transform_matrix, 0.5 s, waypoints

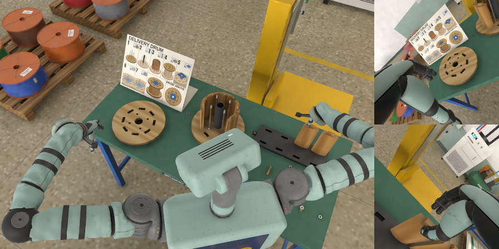R 400 -525 217, 0 0 -100, 79 -61 0, 35, tips 13 16 104, 18 63 106, 4 63 106. L 398 379 346, 0 0 -100, -94 34 0, 81, tips 13 10 103, 18 -89 104, 3 -90 105. Base. Camera -258 133 1289, 57 -9 -82, -18 -98 -1
right matrix: 0.608 0.794 0.002 0.400 0.794 -0.608 0.005 -0.525 0.005 -0.001 -1.000 0.217; gripper: 0.035; thumb: 0.013 0.016 0.104; index: 0.018 0.063 0.106; middle: 0.004 0.063 0.106
left matrix: -0.338 -0.941 0.002 0.398 -0.941 0.338 -0.001 0.379 0.001 -0.002 -1.000 0.346; gripper: 0.081; thumb: 0.013 0.010 0.103; index: 0.018 -0.089 0.104; middle: 0.003 -0.090 0.105
base: 0.000 0.000 0.000

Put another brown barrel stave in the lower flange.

right matrix: 0.646 0.763 -0.006 0.395 0.763 -0.646 0.002 -0.542 -0.003 -0.006 -1.000 0.210; thumb: 0.013 0.016 0.105
left matrix: -0.338 -0.941 0.001 0.398 -0.941 0.338 -0.001 0.379 0.001 -0.001 -1.000 0.346
